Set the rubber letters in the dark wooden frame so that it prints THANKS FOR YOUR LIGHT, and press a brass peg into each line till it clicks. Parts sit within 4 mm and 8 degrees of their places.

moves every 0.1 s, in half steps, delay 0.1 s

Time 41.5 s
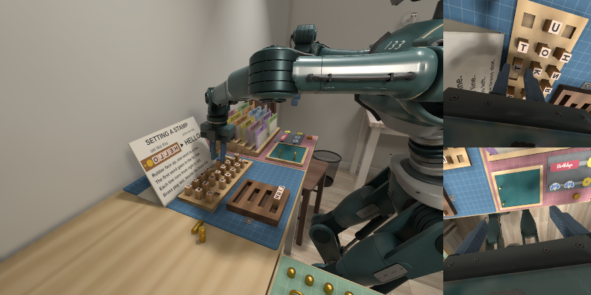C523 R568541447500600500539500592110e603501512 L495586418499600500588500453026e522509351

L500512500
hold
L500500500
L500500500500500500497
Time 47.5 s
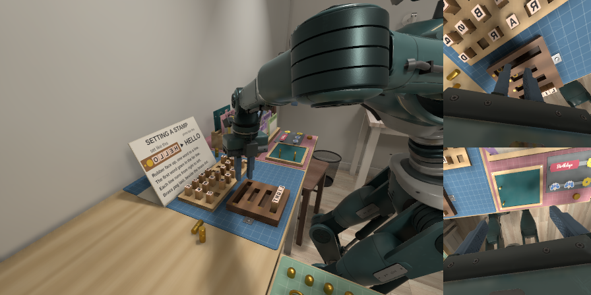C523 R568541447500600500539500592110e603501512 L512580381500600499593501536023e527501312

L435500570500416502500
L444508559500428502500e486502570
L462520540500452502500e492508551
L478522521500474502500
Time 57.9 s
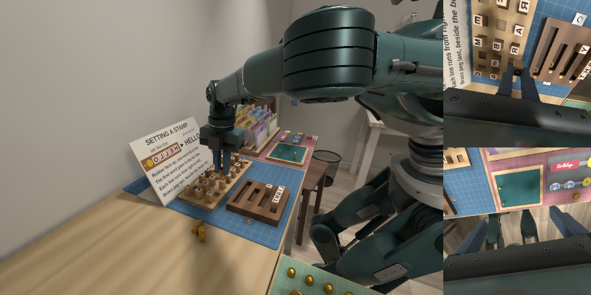C523 R568541447500600500539500592110e603501512 L501576379499600500588501453015e526500313

L599504471e521492457
L592514476
L580526481
L561536487
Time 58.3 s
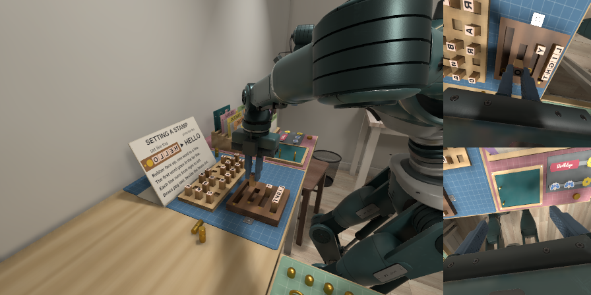C523 R568541447500600500539500592110e603501512 L521578374499600500588501453015e531500303

L543536491
L524522497
hold
L500500500
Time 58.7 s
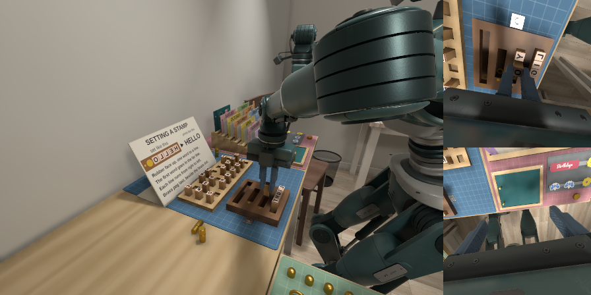C523 R568541447500600500539500592110e603501512 L529584372500600500588500453015e531503302

hold
L498500500
L498504502
L500508502
L500510502
L500510502
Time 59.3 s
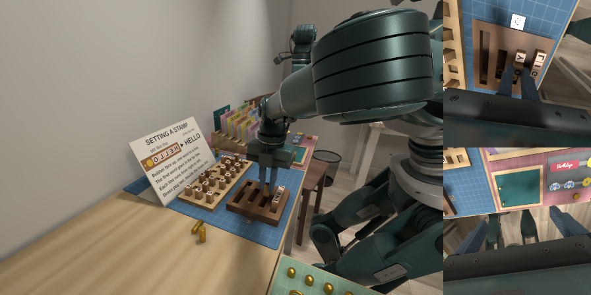C523 R568541447500600500539500592110e603501512 L529584372500600500588500453015e531503302

L500512502
L500512500
L500510500
L500510500
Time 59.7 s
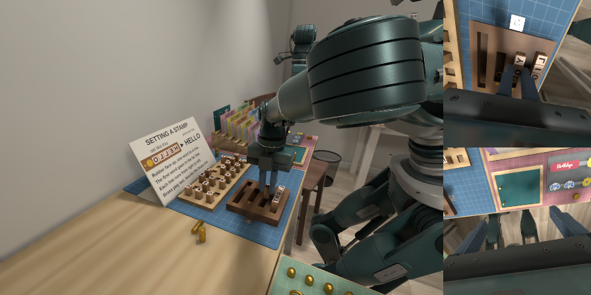C523 R568541447500600500539500592110e603501512 L529587373500600500588500452015e531504303

L500510502
L500508502
hold
hold
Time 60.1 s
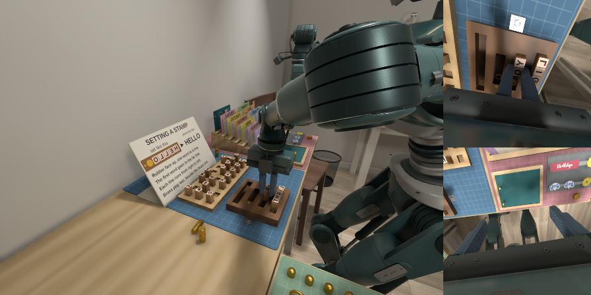C523 R568541447500600500539500592110e603501512 L529588373500600500588500453015e530505304

L500500500
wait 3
L500500500500500500510
L500500500500500500508
hold
hold
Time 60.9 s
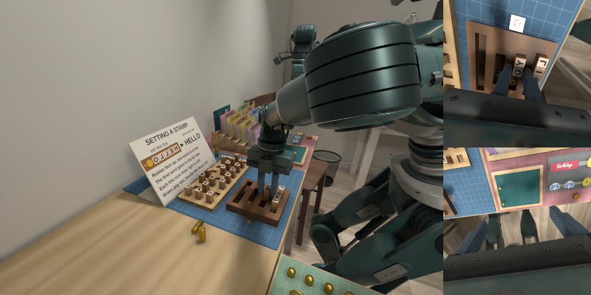C523 R568541447500600500539500592110e603501512 L529588373500600500588500453023e530505303

L500492500
L500470500
L496456515500510500500
L485462550500538500500
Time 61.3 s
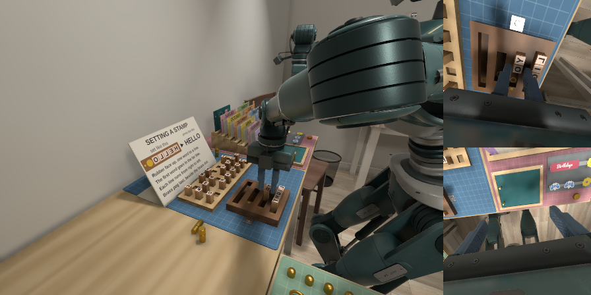C523 R568541447500600500539500592110e603501512 L529584373500600500588500452023e531504303

L475478581500562500500
L470490596500574500500
L471498600500578500500e469496602
L469500602502580500500e477498599
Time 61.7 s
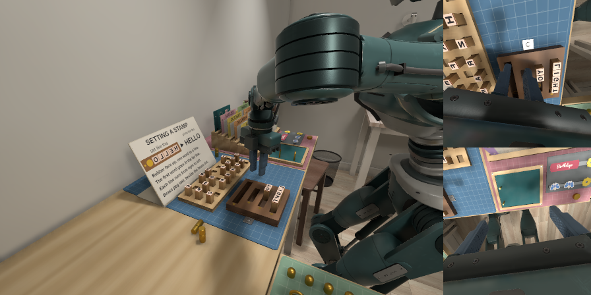C523 R568541447500600500539500592110e603501512 L524580390500600500558500418023e525502316

L469500604502580500503
L469498602502580500500
L469498602502580500500
L469500600502580502500
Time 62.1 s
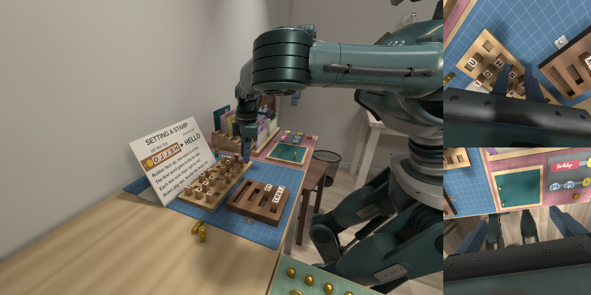C523 R568541447500600500539500592110e603501512 L517580412500600500503500400026e521502338

L472506594502574502500
L480518571500556502500
L487524544500536500500
L492514519
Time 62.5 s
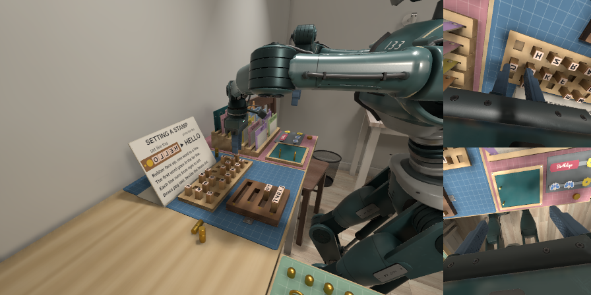C523 R568541447500600500539500592110e603501512 L512582430500600500457500410026e523507357

L496504502502504502500
hold
hold
L500512500
